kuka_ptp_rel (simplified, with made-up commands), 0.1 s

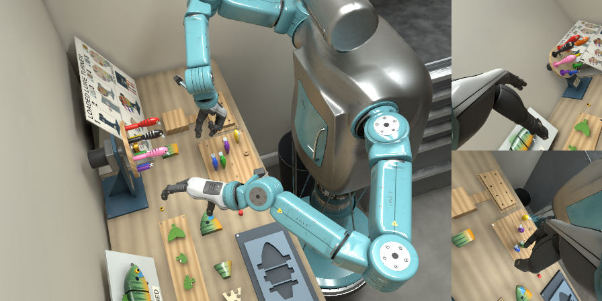R joints 119 22 -111 105 115 -78 -122, 427 -87 183, 46 14 -87, -84 -24 -48, 19, tips 15 23 125, 15 71 126, 6 44 74. L joints 83 67 -73 124 47 -39 44, 535 186 264, 45 -25 -86, -74 43 -51, 96, tips 15 12 123, 21 -106 124, 4 -106 125. Torso joints 332. Base. Camera 550 783 1182, -13 -61 -78, -95 29 -8

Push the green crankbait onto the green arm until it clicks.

R: PTP_REL {A1 -0.96, A2 -3.39, A3 -0.95, A4 -3.60, A5 1.81, A6 -3.42, A7 -4.83}
L: PTP_REL {A1 0.15, A2 0.06, A3 0.05, A4 0.07, A5 0.19, A6 -0.08, A7 -0.06}
SET_torso({t1 -0.9})
